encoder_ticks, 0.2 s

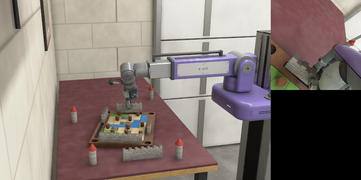R joints 6 89 85 -30 -97 96, 588 -140 61, -5 13 -99, -26 -96 -11, 9, tips 14 35 122, 24 59 122, 4 58 123, -8 29 64, -17 31 56. Torso joints 608. Base. Camera 910 1408 672, -21 -92 -32, -97 23 -1
2112,3056,85,1711,940,3141,9,14,35,122,24,59,122,4,58,123,-8,29,64,-17,31,56,608,0,0,2048

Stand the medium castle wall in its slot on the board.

2083,3043,89,1647,939,3144,0,16,55,114,23,54,121,6,45,116,-9,29,63,-16,31,57,608,0,0,2048
